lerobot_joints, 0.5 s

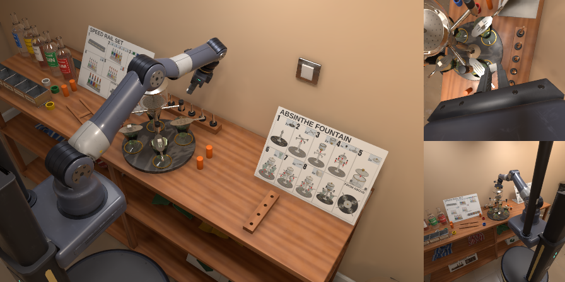R joints 6 69 28 23 97 59, 675 19 242, -19 41 -89, 91 41 0, 15. Torso joints 582. Base. Camera -373 -832 1290, 58 41 -71, 58 -82 0
{"j1.pos": 6.4, "j2.pos": 69.3, "j3.pos": 27.9, "j4.pos": 22.9, "j5.pos": 96.6, "j6.pos": 59.3, "grip.pos": 14, "t1.pos": 582.3, "forward.pos": 0.0, "left.pos": 0.0, "turn_left.pos": 0.0}

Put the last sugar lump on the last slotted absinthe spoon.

{"j1.pos": 7.2, "j2.pos": 72.2, "j3.pos": 36.1, "j4.pos": 15.9, "j5.pos": 94.5, "j6.pos": 34.1, "grip.pos": 9, "t1.pos": 582.3, "forward.pos": 0.0, "left.pos": 0.0, "turn_left.pos": 0.0}
